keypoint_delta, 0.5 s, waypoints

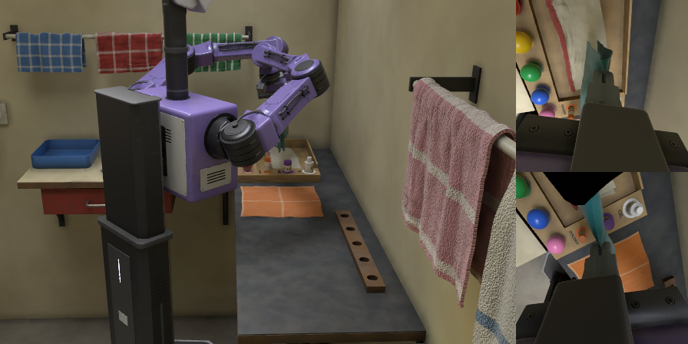R 70 506 1957, 19 98 10, 97 -17 -19, 2. L 106 506 2137, 19 98 10, 97 -17 -19, 2. Base. Camera 735, 0 34 94, 100 -1 0

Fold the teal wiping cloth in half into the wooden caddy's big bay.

R536505533521494517512492523 L512504536515492523523494517
